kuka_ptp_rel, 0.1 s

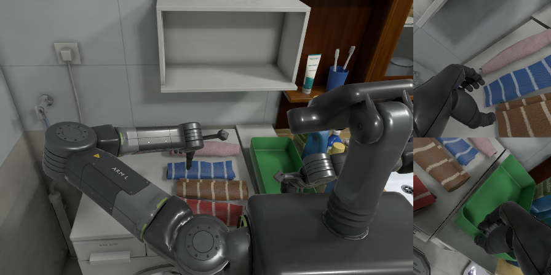R joints 87 36 -98 129 49 -83 90, 373 -73 53, -12 -1 -99, 98 13 -12, 0, tips 15 39 124, 21 53 126, 4 52 126, -13 49 122, -28 49 109. L joints 116 56 -121 121 48 -66 89, 502 250 133, 14 2 -99, -97 -19 -14, 60, tips 15 -10 125, 21 -85 126, 4 -85 126, -13 -85 122, -27 -86 109. Torso joints 293. Base. Camera -301 249 786, 81 -7 -58, -6 -100 3

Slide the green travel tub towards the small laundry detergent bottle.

R: PTP_REL {A1 -0.09, A2 0.05, A3 0.04, A4 1.23, A5 -0.15, A6 -0.81, A7 0.87}
R: GRIP(0.1)
L: GRIP(60.1)
